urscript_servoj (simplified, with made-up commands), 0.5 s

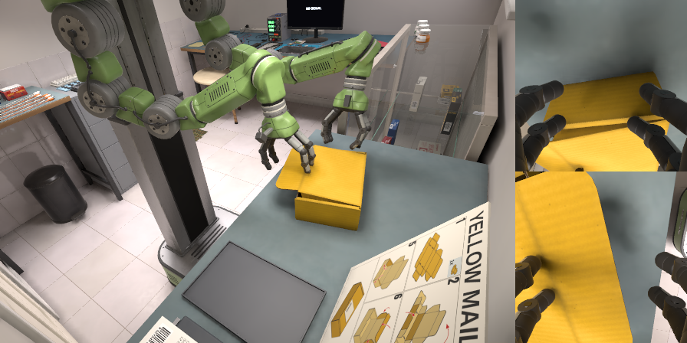R joints -22 -13 68 64 45 -135 -110, 516 -45 89, 22 0 -97, -97 0 -22, 104, tips 18 -62 145, 18 58 146, -18 55 147, -18 -55 146. L joints 3 18 46 45 77 -139 -122, 603 129 83, 1 -38 -93, 100 0 0, 69, tips 18 42 147, 18 -42 147, -18 -43 147, -18 35 147. Torso joints 725. Base. Camera 818 -584 544, -48 63 -61, 83 54 -10
right: servoj([-0.3849, -0.2250, 1.1854, 1.1098, 0.7930, -2.3592, -1.9118])
right: rq_move(45)
right: set_thumb([0.018, -0.062, 0.145])
right: set_index([0.018, 0.058, 0.146])
right: set_middle([-0.018, 0.055, 0.147])
right: set_ring([-0.018, -0.055, 0.146])
left: servoj([0.0504, 0.3135, 0.8073, 0.7877, 1.3410, -2.4295, -2.1230])
left: rq_move(116)
left: set_thumb([0.018, 0.042, 0.147])
left: set_index([0.018, -0.042, 0.147])
left: set_middle([-0.018, -0.043, 0.147])
left: set_ring([-0.018, 0.035, 0.147])
set_torso([0.725])
set_base([0.000, 0.000, 0.0000])

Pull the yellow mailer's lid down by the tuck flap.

right: servoj([-0.3510, -0.2529, 1.4178, 1.0431, 0.9655, -2.5740, -1.8507])
right: rq_move(63)
right: set_thumb([0.018, -0.056, 0.146])
right: set_index([0.018, 0.056, 0.146])
right: set_middle([-0.018, 0.055, 0.146])
right: set_ring([-0.018, -0.056, 0.146])
left: servoj([0.0396, 0.2799, 0.8651, 0.7968, 1.3356, -2.4231, -2.0220])
left: rq_move(34)
left: set_thumb([0.018, 0.063, 0.147])
left: set_index([0.018, -0.063, 0.147])
left: set_middle([-0.018, -0.063, 0.147])
left: set_ring([-0.018, 0.063, 0.147])
